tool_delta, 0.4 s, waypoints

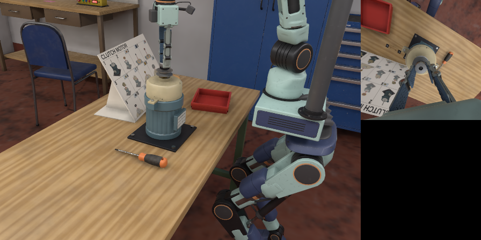R -41 312 1036, 1 100 0, 32 0 -95, 34. Base. Camera 606, 2 46 89, 100 -4 0

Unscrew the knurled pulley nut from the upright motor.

R500499500500500464466 B500500500
